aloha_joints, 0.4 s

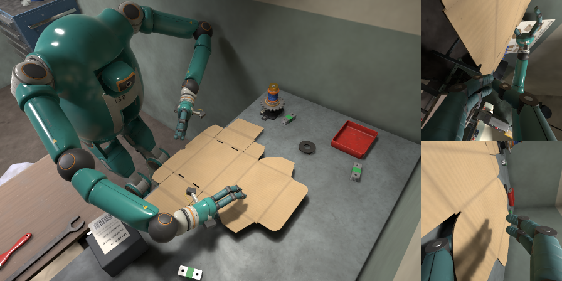R joints 67 42 -45 33 -42 59 98, 701 -218 903, 45 81 -39, 31 26 91, 50, tips 0 -34 145, 12 33 146, -12 33 147. L joints 58 55 -81 117 -67 -9 -40, 390 -39 887, 30 -93 -22, 34 -11 93, 0, tips 0 9 146, 12 -6 147, -12 -7 147. Torso joints 472. Base. Camera 896 -593 1614, -38 57 -72, 88 46 -10
[1.006, 0.956, -1.415, 2.043, -1.162, -0.160, -0.692, 0.00, 0.000, 0.009, 0.146, 0.012, -0.006, 0.147, -0.012, -0.007, 0.147, 1.174, 0.731, -0.793, 0.572, -0.736, 1.030, 1.717, 0.40, 0.000, -0.034, 0.145, 0.012, 0.033, 0.146, -0.012, 0.033, 0.147, 0.472, 0.000, 0.000, 0.000]

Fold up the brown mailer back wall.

[1.425, 0.908, -1.726, 2.052, -0.619, -0.306, -0.666, 0.00, 0.000, -0.018, 0.130, 0.012, 0.016, 0.136, -0.012, 0.013, 0.136, 1.175, 0.729, -0.793, 0.566, -0.735, 1.033, 1.716, 0.40, 0.000, -0.034, 0.145, 0.012, 0.034, 0.146, -0.012, 0.034, 0.147, 0.472, 0.000, 0.000, 0.000]
